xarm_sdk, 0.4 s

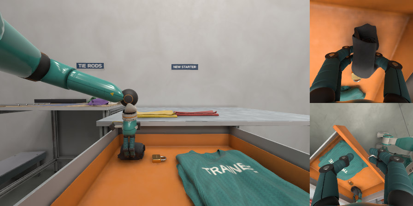R 393 -183 260, -1 0 -100, -100 0 1, 36, tips 0 -27 145, 12 26 146, -12 26 147. L 467 384 42, 10 7 -99, 80 59 12, 23, tips 0 25 146, 12 -15 147, -12 -15 147. Base. Head 34 3. Camera 163 52 275, 82 57 -5, 57 -82 0
right.set_servo_cartesian([393.3, -183.3, 259.8, 179.6, 0.2, -90.0])
right.set_gripper_position(243)
right.move_thumb(0.0, -27.2, 145.1)
right.move_index(11.5, 26.2, 146.4)
right.move_middle(-11.5, 25.7, 146.7)
left.set_servo_cartesian([466.9, 384.1, 41.8, 173.0, 0.3, 126.4])
left.set_gripper_position(154)
left.move_thumb(0.0, 25.0, 145.6)
left.move_index(11.5, -15.1, 146.6)
left.move_middle(-11.5, -14.9, 146.9)
base.move(0.0, 0.0, 0.0)
head.move(34.5, 2.8)

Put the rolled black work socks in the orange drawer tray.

right.set_servo_cartesian([393.1, -183.1, 259.6, 179.5, 0.2, -90.0])
right.move_thumb(0.0, -27.8, 145.1)
right.move_index(11.5, 26.7, 146.3)
right.move_middle(-11.5, 26.9, 146.6)
left.set_servo_cartesian([469.1, 385.5, 41.0, 173.0, 0.3, 126.8])
left.set_gripper_position(138)
left.move_thumb(0.0, 24.3, 145.6)
left.move_index(11.5, -14.2, 146.4)
left.move_middle(-11.5, -14.4, 146.3)
base.move(0.0, -0.2, 0.0)
head.move(34.4, 2.9)
